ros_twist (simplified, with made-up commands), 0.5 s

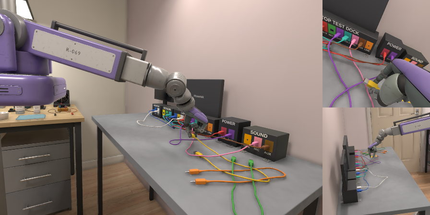R 638 -138 49, -3 21 -98, 100 -4 -4, 0, tips 15 42 121, 16 66 123, 7 33 74, -8 28 64, -17 31 56. Base. Camera 285 -716 248, 35 93 -14, 94 -34 5

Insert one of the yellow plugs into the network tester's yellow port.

twist: {linear: {x: 0.025, y: 0.140, z: 0.014}, angular: {x: 0.01, y: 0.02, z: -0.84}}
gripper: {position: 0.000}
thumb: {thumb_x: 0.004, thumb_y: 0.011, thumb_z: -0.007}
index: {index_x: 0.003, index_y: -0.013, index_z: -0.006}
middle: {middle_x: 0.000, middle_y: -0.001, middle_z: -0.004}
ring: {ring_x: 0.000, ring_y: 0.000, ring_z: 0.000}
little: {little_x: 0.000, little_y: 0.000, little_z: 0.000}
cmd_vel: {linear: {x: 0.000, y: 0.000}, angular: {z: 0.000}}
